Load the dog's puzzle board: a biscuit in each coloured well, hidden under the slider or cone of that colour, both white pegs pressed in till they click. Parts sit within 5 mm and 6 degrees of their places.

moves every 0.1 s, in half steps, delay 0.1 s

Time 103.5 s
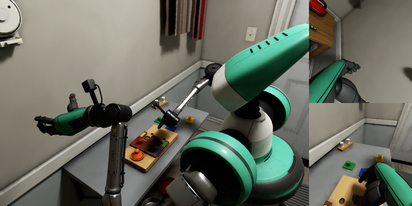C530 R513669476455584531556499583019t515523624i515570626m507543574r490540566l479539560e581597486 L428578374434503575569465563096t515512623i521394624m504394625r487393622l472396602e482639309

R583502565499514499500
R580502565499514499500e585492520
R580506565500514497500
R581512562500516497500
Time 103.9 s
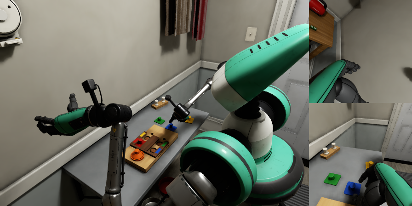C530 R529669489458584534564500577019t515523624i515570626m507543574r490540566l479539560e600596492 L428578374434503575569465563096t515512623i521394624m504394625r487393622l472396602e482639309

R581518562499516499500
R579524560499514499500
R575530559499514499500
R570532556500514500500
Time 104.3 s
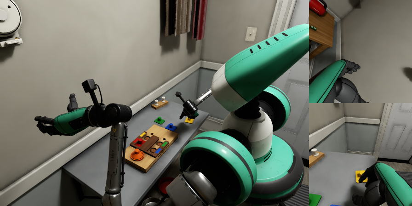C530 R548673504464585538572500569019t515523624i515570626m507543574r490540566l479539560e618598493 L428578374434503575569465563096t515512623i521394624m504394625r487393622l472396602e482639309

R559528547501512499500e557526491
R544522533501508499500
R526514520500506500500
R511506509
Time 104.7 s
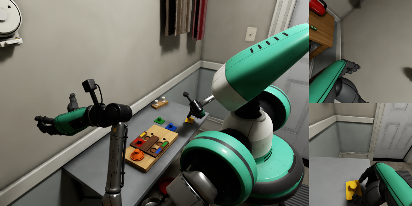C530 R561679514468585541578500563019t515523624i515570626m507543574r490540566l479539560e630603491 L429578374434503575569465563096t515512623i521394624m504394625r487393622l472396602e482639309

hold
hold
hold
R492514510
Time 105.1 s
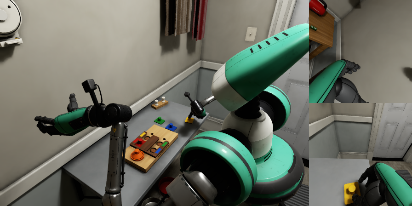C530 R562680515468585541579500562019t515523624i515570626m507543574r490540566l479539560e632603491 L428578374434503575569465563096t515512623i521394624m504394625r487393622l472396602e482639309

R485528522
R483534520e480520505
R490530512e487516504
R498518504e493510501
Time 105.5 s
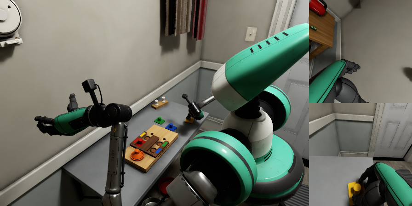C530 R559685519468585541579500562019t515523624i515570626m507543574r490540566l479539560e628605492 L428578374433503575569465563096t515512623i521394624m504394625r487393622l472396602e482639309

R500504500
hold
R500500500t500503500i500497500
Rt500505500i500495500
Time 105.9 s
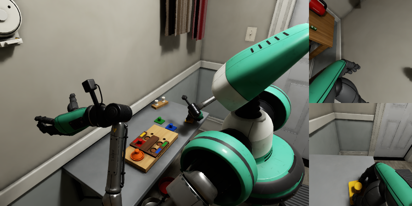C530 R559687519468585541579500562019t515523624i515570626m507543574r490540566l479539560e627606492 L429578374433503575569465563096t515512623i521394624m504394625r487393622l472396602e482639309

Ri500494500
Rt500504500i500494500
Rt499504500i500494500
Ri501494500
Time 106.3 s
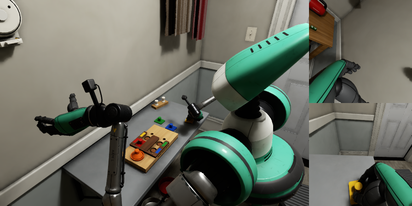C530 R559687519468585541579500562010t515529624i515563626m507543574r490540566l479539560e627607492 L428578374433503575569465563096t515512623i521394624m504394625r487393622l472396602e482639309

Rt500504500i501494500
Rt501500500i500497499
Rt501505499i501494498m500500499r500500499l500500499
Rt501510497i501491496m500500497r500500497l500500498
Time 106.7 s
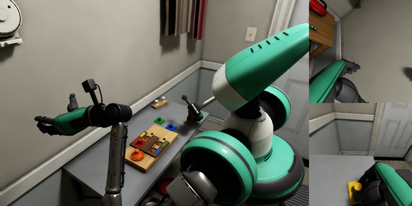C530 R559687519468585541579500562007t515530625i516560626m507543574r490540566l479539560e627606492 L428578374433503575569465563096t515512623i521394624m504394625r487393622l472396602e482639309

R500498500t501512496i502490496l501500497
R500486500m500500497r500500497
R500472500t501512497i502489497m500500497r500500497l501500497
R500464500m500500497r500500497
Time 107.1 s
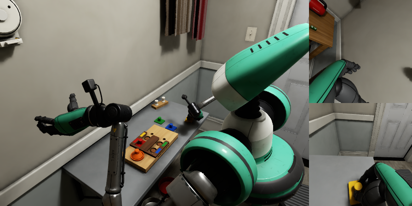C530 R559685519468585541579500562005t515531624i516559625m507544571r490540562l480539557e627606492 L428578374433503575569465563096t515512623i521394624m504394625r487393622l472396602e482639309

R500464500t500511497m500500497r500500497l500500498
R501478499m500500497r500500497l500500498
hold
Rt501511497m500500497r499501498l500501498
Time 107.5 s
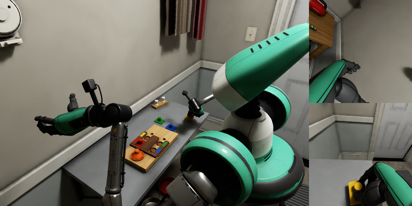C530 R559680519468585541579500562005t515532624i516559626m507544567r491540559l479539554e630605492 L429578374433503575569465563096t515512623i521394624m504394625r487393622l472396602e482639309

hold
R496498498
R482494489t502511497m500501498r500501499l500501499
R466488477
R445484463501502499500
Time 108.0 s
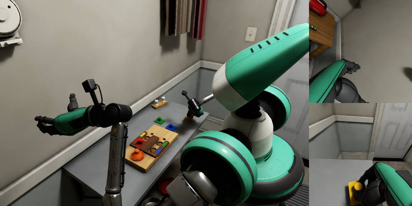C530 R558679518468585541579500562005t515532624i516559626m507544564r490541557l479540552e629605492 L429578374433503575569465563096t515512623i521394624m504394625r487393622l472396602e482639309

R427484453501504499500r500501499l500501499e413488511
R419486447500504500500
R416488444500504500500
R415490445500504500500
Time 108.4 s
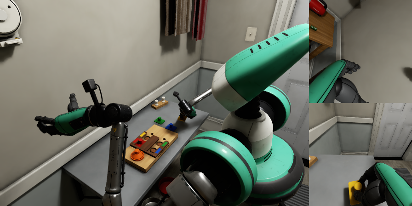C530 R544676509469585542580499560006t515532624i516559626m507545563r490542556l478542551e612603494 L428578374433503575569465563096t515512623i521394624m504394625r487393622l472396602e482639309

R415494445500504500500
R416498444e401506474
R415502442500502500500e398492465
R415504442500504500500e397482455
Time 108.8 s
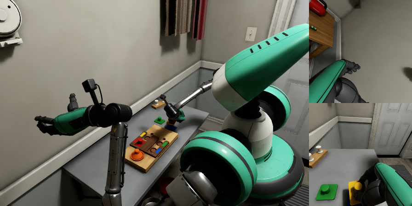C530 R526675497471585543582499558006t515532624i516559626m507545563r490542556l478542551e590605490 L428578374433503575569465563096t515512623i521394624m504394625r487393622l472396602e482639309

R415506445501504501500e402488449
R420508448e418502448
R430512453499502501500
R451516467499502501500
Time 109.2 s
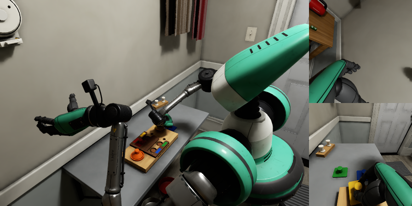C530 R508677485471585545583499555006t515532624i516559626m507545563r490542556l478542551e569603480 L428578374433503575569465563096t515512623i521394624m504394625r487393622l472396602e481639309

R471520480
R488514492
hold
hold
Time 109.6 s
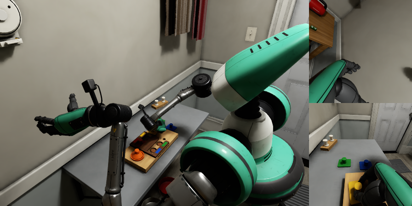C530 R500680480472585545584499554006t516532624i516559626m507545563r490542556l478542551e562607474 L428578374433503575569465563096t515512623i521394624m504394625r487393622l472396602e482639309

hold
R500502500
R499502496500496500500
R499500490500494500500
R498500489
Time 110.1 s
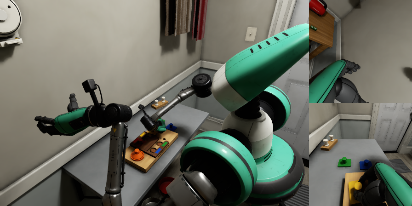C530 R500680480471585545583499555006t516532624i516560626m507545563r490542556l478542551e562607474 L429578374433503575569465563096t515512623i521394624m504394625r487393622l472396602e482639309

R495500488500498500500
R493500490
R493500490
R493500490
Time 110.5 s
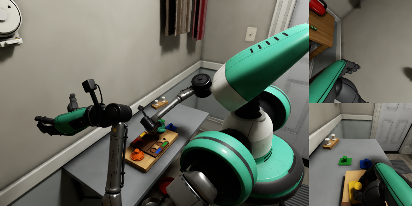C530 R499680478470585544582499557006t516532624i516559626m507545563r490542556l478542551e561607473 L428578374433503575569465563096t515512623i521394624m504394625r487393622l472396602e482639309

R495500491
R494500497
R494500500
R494500497500504500500
